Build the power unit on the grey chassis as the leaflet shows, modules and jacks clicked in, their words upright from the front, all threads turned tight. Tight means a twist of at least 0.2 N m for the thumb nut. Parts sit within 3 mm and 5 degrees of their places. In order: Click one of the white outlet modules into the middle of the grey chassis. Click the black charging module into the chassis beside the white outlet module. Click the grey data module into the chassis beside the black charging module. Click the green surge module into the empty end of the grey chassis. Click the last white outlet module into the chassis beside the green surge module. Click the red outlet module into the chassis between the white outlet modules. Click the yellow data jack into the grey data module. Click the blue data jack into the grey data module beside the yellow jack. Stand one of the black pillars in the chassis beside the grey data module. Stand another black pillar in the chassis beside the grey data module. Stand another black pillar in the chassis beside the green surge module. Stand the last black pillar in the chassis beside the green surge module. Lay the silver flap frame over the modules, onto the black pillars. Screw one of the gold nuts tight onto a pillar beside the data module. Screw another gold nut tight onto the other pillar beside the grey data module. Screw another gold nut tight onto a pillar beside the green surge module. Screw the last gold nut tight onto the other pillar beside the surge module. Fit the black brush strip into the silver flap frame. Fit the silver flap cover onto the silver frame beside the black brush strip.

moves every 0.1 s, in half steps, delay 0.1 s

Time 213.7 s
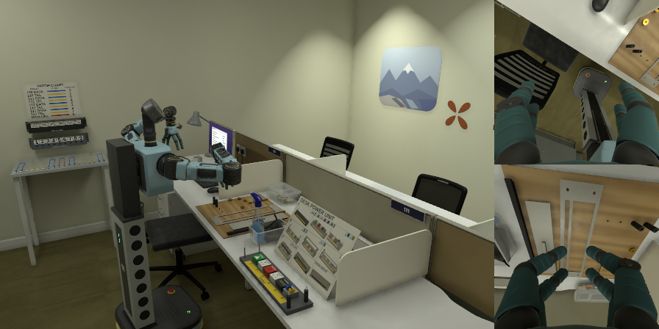C516 R467672747521597513446501584025t519479631i519521631m481521631r481479631e479628665 L378631819500600501583501444112t519566631i519434631m481434631r481566631e311611827

R432572657504464499500e472530650
R433572655504464499500e459540643
R433572655504466499500
R436570651504466499500
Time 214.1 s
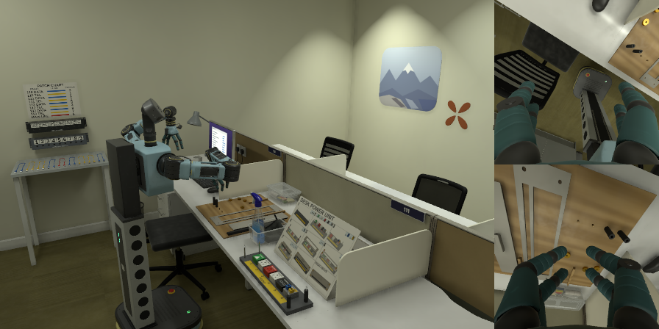C516 R457684772519597516432501573025t519479631i519521631m481521631r481479631e476633689 L378631819500600501583501444112t519566631i519434631m481434631r481566631e311611827

R438570644504468500500
R445562629504470500500
R452558609504476499500
R465550580504484499500
